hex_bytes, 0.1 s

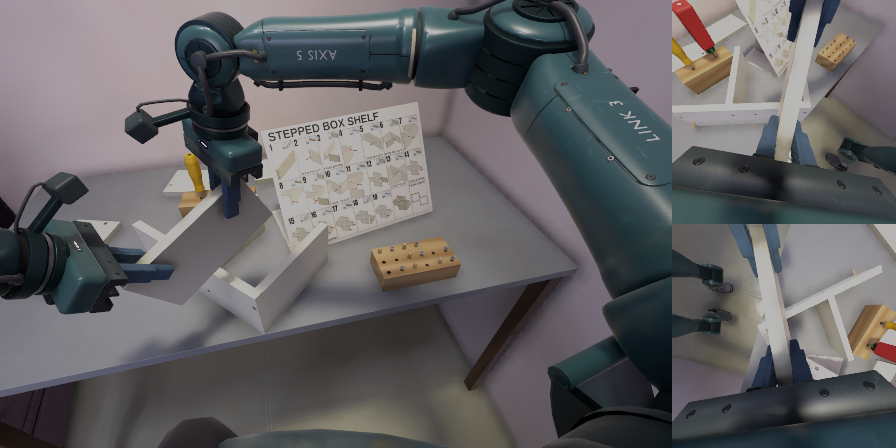R -163 289 365, -18 98 1, -71 -13 69, 18. L -249 336 286, 42 70 57, 71 14 -69, 18. Base. Head -22 42. Camera 579, 0 67 74, 100 0 0

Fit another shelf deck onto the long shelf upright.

8067F880D80080080097D800800800800800800FF5800800800800800
